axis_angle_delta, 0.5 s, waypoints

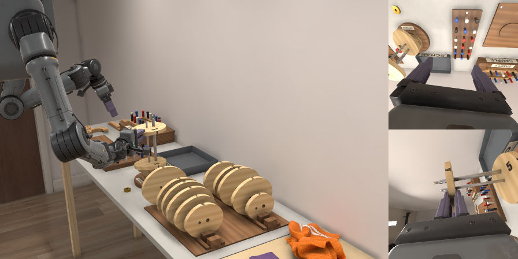R 399 33 223, 65 76 1, 1 1 -100, 13. L 336 300 259, 34 0 -94, 0 100 0, 94. Base. Camera 8 -1783 818, 30 90 -30, 94 -33 -4

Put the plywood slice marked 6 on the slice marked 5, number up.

right position: 0.0 0.0 -10.7; rotation: -0.28 0.95 -0.09 0.3; gripper: 0.0
left position: 0.0 0.0 0.0
base: 0.0 0.0 0.0
